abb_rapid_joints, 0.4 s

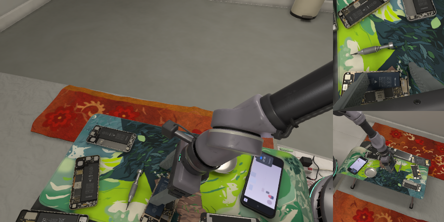R joints -56 104 37 -13 13 -164, 418 553 442, 29 37 -88, 73 -69 -5, 83. Torso joints 11. Camera 232 648 941, 57 -34 -75, -51 -86 0
MoveAbsJ [-55.7,103.9,37.1,-13.0,12.6,-164.2], vmax, fine, tool0;
g_MoveTo 83.4;
Set_torso [11.0];

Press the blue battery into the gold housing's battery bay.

MoveAbsJ [-55.2,103.6,37.7,-6.5,12.3,-170.4], vmax, fine, tool0;
g_MoveTo 83.6;
